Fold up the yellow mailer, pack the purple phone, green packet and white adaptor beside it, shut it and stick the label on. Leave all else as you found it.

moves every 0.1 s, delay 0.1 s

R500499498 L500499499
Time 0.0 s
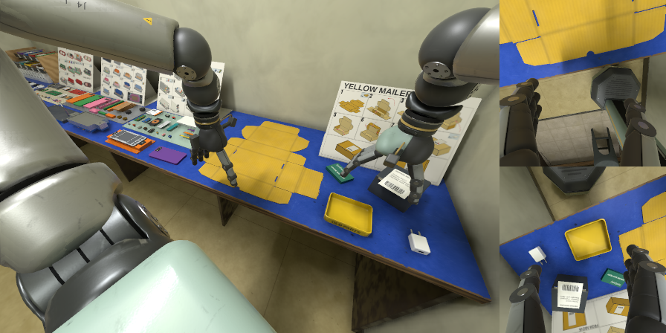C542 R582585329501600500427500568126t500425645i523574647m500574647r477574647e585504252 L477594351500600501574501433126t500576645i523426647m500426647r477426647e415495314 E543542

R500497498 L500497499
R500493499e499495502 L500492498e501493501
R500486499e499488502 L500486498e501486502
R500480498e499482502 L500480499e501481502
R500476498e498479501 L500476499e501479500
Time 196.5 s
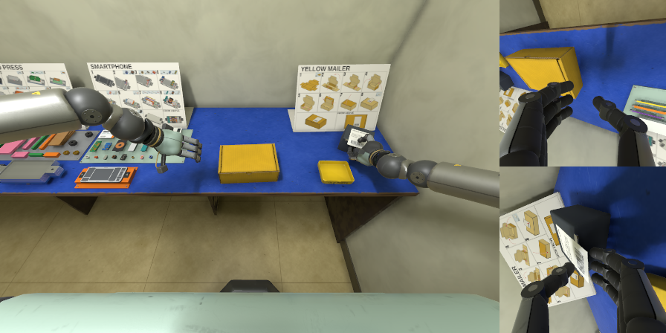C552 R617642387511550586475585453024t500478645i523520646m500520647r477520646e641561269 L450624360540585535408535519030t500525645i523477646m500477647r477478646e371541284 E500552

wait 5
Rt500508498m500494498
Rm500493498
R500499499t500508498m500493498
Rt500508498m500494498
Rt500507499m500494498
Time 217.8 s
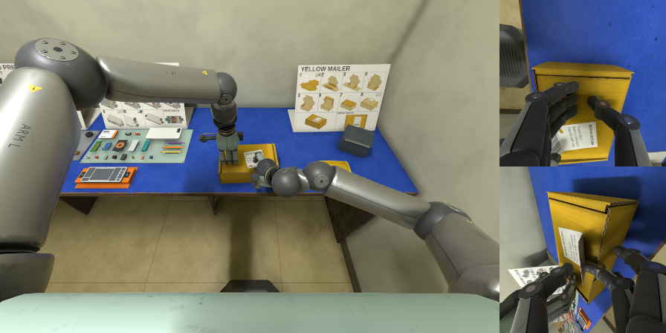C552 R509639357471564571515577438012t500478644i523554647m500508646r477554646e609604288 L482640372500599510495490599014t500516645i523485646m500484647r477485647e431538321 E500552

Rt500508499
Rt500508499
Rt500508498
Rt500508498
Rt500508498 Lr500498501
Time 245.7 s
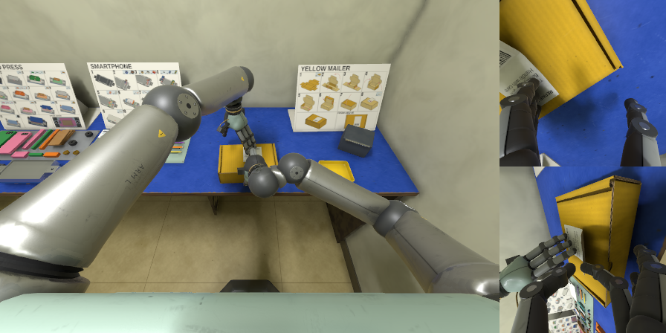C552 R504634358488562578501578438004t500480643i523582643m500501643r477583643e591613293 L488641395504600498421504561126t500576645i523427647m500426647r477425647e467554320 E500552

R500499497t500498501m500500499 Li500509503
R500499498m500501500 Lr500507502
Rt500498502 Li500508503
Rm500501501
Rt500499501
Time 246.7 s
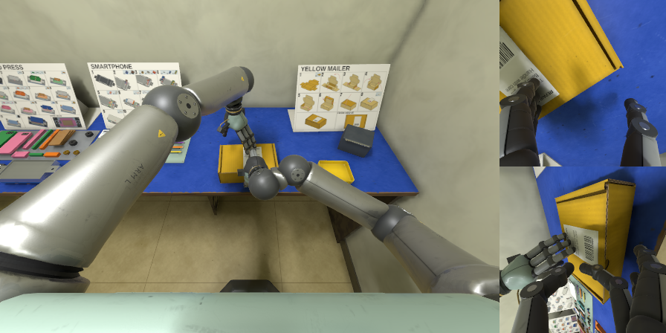C552 R504634357488562578501578438007t500477645i523582643m500502643r477583643e590614291 L488641395504600498421504561126t500576645i523427647m500426646r477426646e467554320 E500552

hold
hold
Li500506502r500508503
Li500505502
R499498499t500488500i500489504m500531503r500489504 L499507498t500496500i500504500m500504500r500506501
R501494498i500486504r500485504 L499504498t500493500i500506500m500507500r500508500
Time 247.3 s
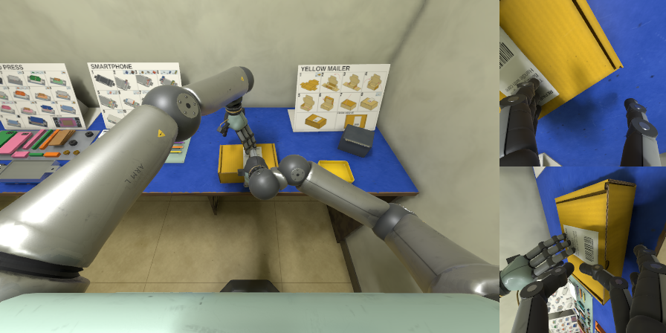C552 R504634357488562578501578438015t500476645i523580644m500508645r477580644e590614292 L488641395503600498421504561126t500575645i523427647m500426646r477426646e467554320 E500552

R503489496i500484503m500525502r500484503 L499499499t500490500i500509500m500510500r500511500
R507482493i500487501r500487501 L499491500503502504500t500490500i500512500m500513501r500514501
R513478492500501500500i500489500r500489500 L501486500504507503500t500492501i500505501m500506502r500507502
R520480494500502499500i500490499r500489499 L506486499505513502500t500494502i500503501m500505502r500505502
R527484498500503499500i500490499r500489499 L510489499507519502500t500486503i500507502m500508502r500508502
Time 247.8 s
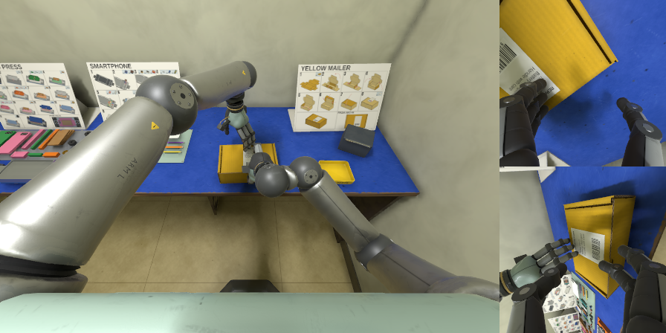C552 R510625354488563577501578437049t500466645i523557647m500533647r477557647e578630273 L489636395500600503428498569108t500562646i523437647m500437647r477437647e466548320 E500552

R534488503500505499500i500490500r500489500 L513493501508524502500t500504499i500502500m500501499r500502500e495488499
R538491506500505499500i500489500r500490500 L514495503508527503500t500503498i500502499m500501499r500502499e498496500
R540492507500505498500i500489500r500489500 L515496503508528504500t500503498i500501499m500500499e500501500
R539492506500506498500i500488500r500489500 L515495502508527504500t500496500i500501500m500502500r500502500e497502501
R538491506500506499500i500488500r500489500 L514496502508525504500t500500499m500499500r500500499
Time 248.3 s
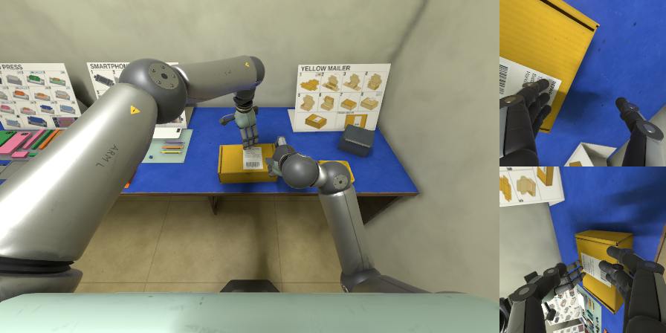C552 R530621357496563577497577436050t500466645i523541647m500533647r477541646e570637260 L497634397499598518469483594102t500561646i523442647m500441647r477442647e462544320 E500552

R538492506500505499500t500503500i500501500m500499500r500501500 L511499502507522505500t500499500m500499500r500501500
R537493505500505499500t500499500i500499500m500501500r500499500 L508501501505517504500t500492500i500504500m500504500r500504500e502505500
R532493505500505499500t500499500i500497500m500501500r500497500 L506504500503510502500t500499499i500501499m500501499r500499500e503507500
R522494504500504499500t500499500r500495500 L501508499e503507500
R513495502i500496500r500496500 L500508499m500499500r500498500e504509500
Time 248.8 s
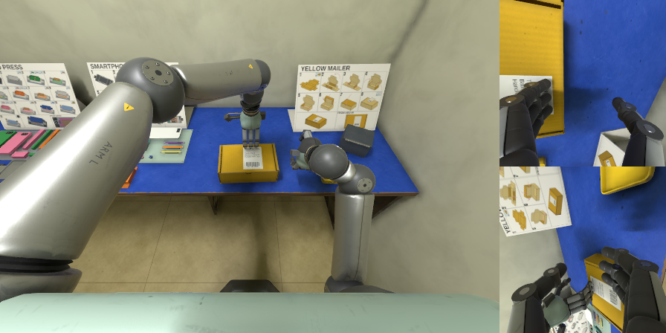C552 R548618360503564577492577436050t500465645i523535647m500533647r477535647e559638257 L502635399499597526496474597097t500558645i523443647m500443646r477443647e462544320 E500552

R506497499 L499507498500500500500t500502500i500499500
R501499499 L499507497
L499507495
L499507492i500499500m500498500r500498500
L499507487i500498500
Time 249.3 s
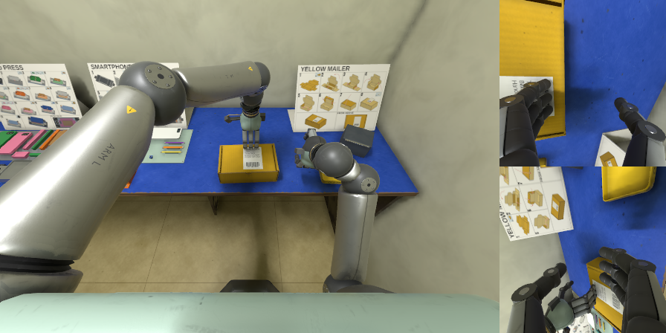C552 R550618361504564577492577436050t500465645i523533647m500533647r477534647e559638257 L502636398499597525495475597096t500560645i523444647m500446647r477446647e461545321 E500552

L500507483i500497500m500495500r500495500
L500507481i500496500m500493500r500493500
L500507480i500495500m500493499
L500507481m500492499r500492499
L500508481i500495500m500492499r500491499
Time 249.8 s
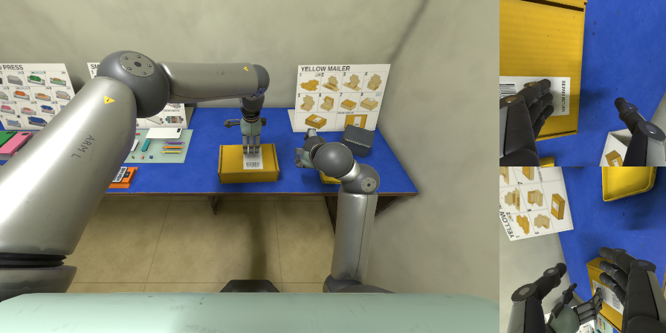C552 R550617361504564577492577436050t500465645i523533647m500533647r477534647e559638257 L502636390499597525495475597099t500560645i523444647m500443647r477446647e455541322 E500552

L500508481i500495499m500493499
R500499499 L500508480i500494499r500491499
L500508480i500493499
L500508480
L499508481r500490498
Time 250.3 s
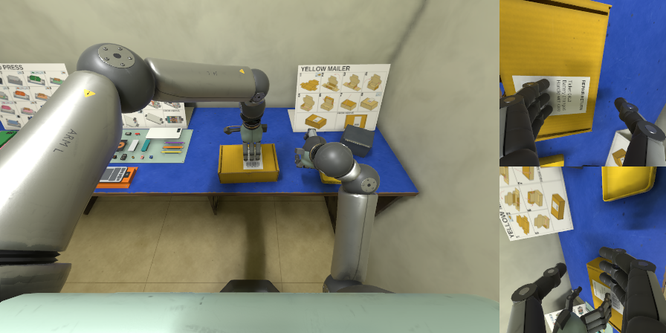C552 R550617361504564577492577436050t500465645i523533647m500533647r477534647e559638257 L503637382499597525495475597102t500560645i523441647m500441646r477444647e449539322 E500552

L499508481
L499507484m500497500
L500507487
L500507491m500497500r500496500
Lr500498500
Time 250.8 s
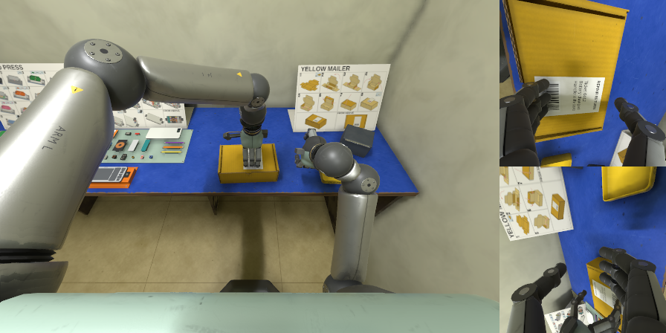C552 R550617361504564577492577436050t500465645i523533647m500533647r477534647e559638257 L503637376499597524495476597099t500560645i523442647m500443647r477437645e447538322 E500552

Lr500500501
Li500496499m500494499
Lr500501500
L499507497m500494499r500501500
Li500499500r500501500
Li500500501r500502501
L499505498
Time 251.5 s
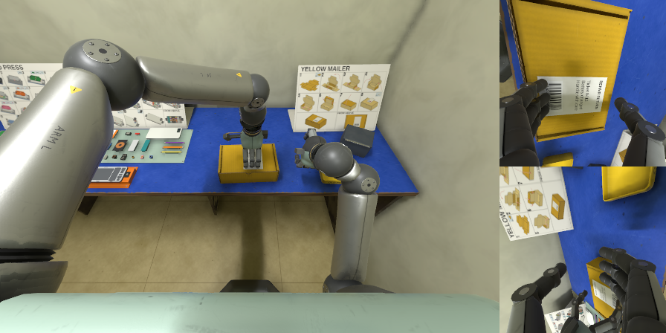C552 R550617361504564577492577436050t500465645i523533647m500533647r477534647e559638257 L503637376499597524496476597100t500560645i523439646m500442646r477439646e447538322 E500552

L499502498i500501500r500503501
L497496498i500501500m500497500r500503501
L494487498503499499500r500503501
L486480495502498496500i500501500m500503500
L472478491501497492500m500504500e452486494
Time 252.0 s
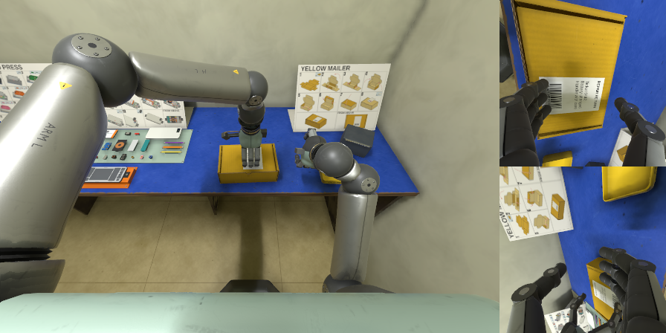C552 R550617361504564577492577436050t500465645i523533647m500533647r477534647e559638257 L500632374501597526494474596104t500560645i523441646m500438646r477442647e440535321 E500552

L459480488500496488500i500501500m500504500r500500499e434489489
L450482485500494485500
L447484484499494484500
L446483484498494484500r500499500
L447483484498494485500
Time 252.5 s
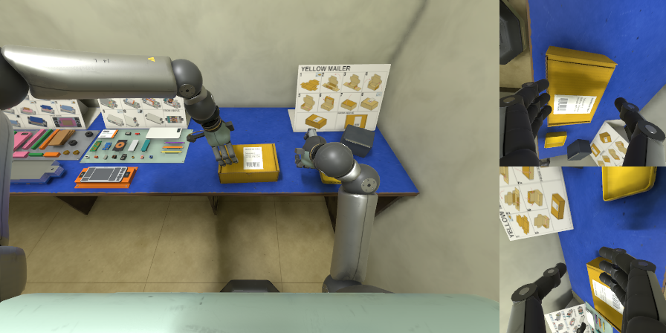C552 R550617361504564577492577436050t500465645i523533647m500533647r477534647e559638257 L475623367523593527478478595101t500560645i523441646m500442646r477442646e400533309 E500552

L450484484498495485500e437510454
L456487486498496487500
L468490490498497490500
L481493494499498494500
hold
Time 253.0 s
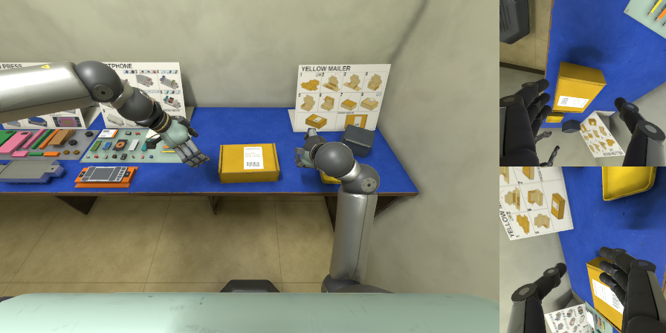C552 R550617361504564577493577436050t500465645i523533647m500533647r477534647e559638258 L455616361541587527468486594101t500560645i523441646m500442646r477442646e376538289 E500552

hold
hold
hold
hold
hold
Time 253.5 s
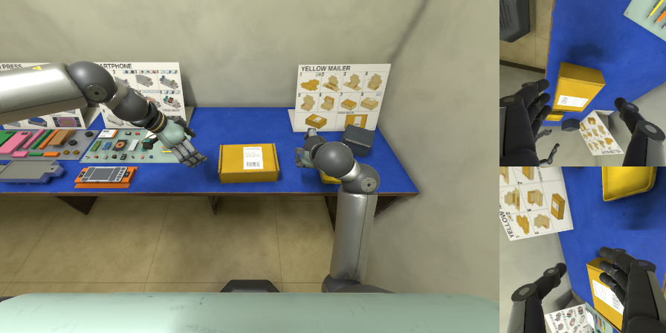C552 R550617361504564577492577436050t500465645i523533647m500533647r477534647e559638257 L455616361541587527467486594101t500560645i523441646m500442646r477442646e376538289 E500552

L501499500
L502499501
hold
hold
hold
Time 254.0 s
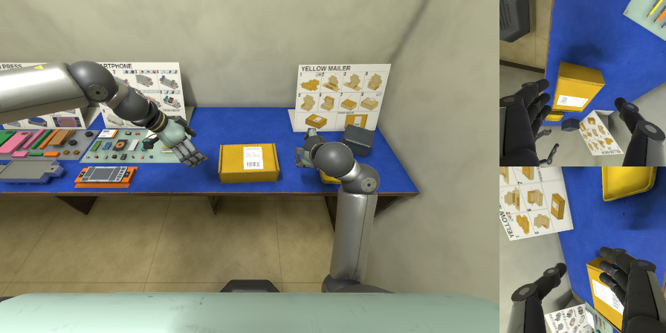C552 R550617361504564577492577436050t500465645i523533647m500533647r477534647e559638257 L455616362541587527467486594101t500560645i523441646m500442646r477442646e376538289 E500552

hold
hold
hold
hold
hold
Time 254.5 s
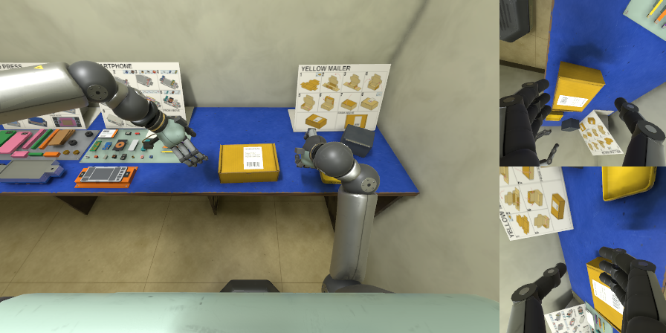C552 R550617361504564577492577436050t500465645i523533647m500533647r477534647e559638257 L455616362541587527467486594101t500560645i523441646m500442646r477442646e376538289 E500552

hold
hold
hold
hold
hold
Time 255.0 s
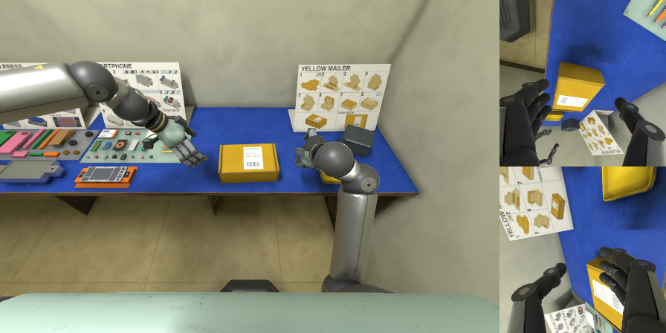C552 R550617361504564577492577436050t500465645i523533647m500533647r477534647e559638257 L455616362541587527467486594101t500560645i523441646m500442646r477442646e376538289 E500552

done
